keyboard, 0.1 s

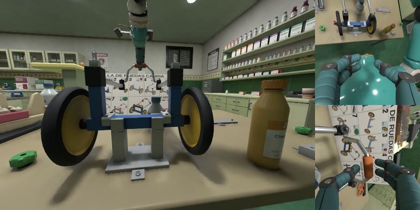R -76 -112 486, -11 66 75, -7 -75 65, 30, tips 0 -24 145, 12 23 147, -12 23 146. L -91 -259 -30, 34 86 38, 94 -33 -9, 26, tips 0 22 145, 12 -21 146, -12 -21 146. Base. Head -8 9. Camera 1076, 0 15 99, 100 0 0

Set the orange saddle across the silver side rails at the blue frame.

R> d4 r7 s10
